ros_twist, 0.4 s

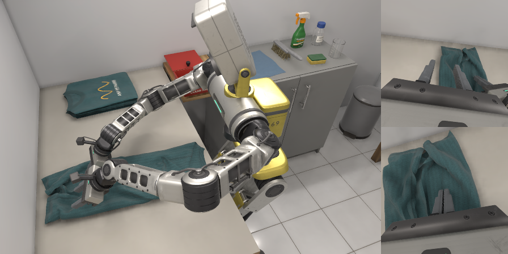R 617 -49 817, 57 5 -82, 8 -100 0, 1. L 630 145 929, 69 -21 -69, -16 -98 13, 46. Base. Camera 415 777 1748, -18 -71 -68, -97 26 -1

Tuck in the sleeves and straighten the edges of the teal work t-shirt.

right_twist: {linear: {x: -0.001, y: 0.008, z: 0.011}, angular: {x: 0.01, y: -0.01, z: 0.00}}
right_gripper: {position: 0.001}
left_twist: {linear: {x: 0.000, y: 0.000, z: 0.000}, angular: {x: 0.00, y: 0.00, z: 0.00}}
left_gripper: {position: 0.046}
cmd_vel: {linear: {x: 0.000, y: 0.000}, angular: {z: 0.000}}
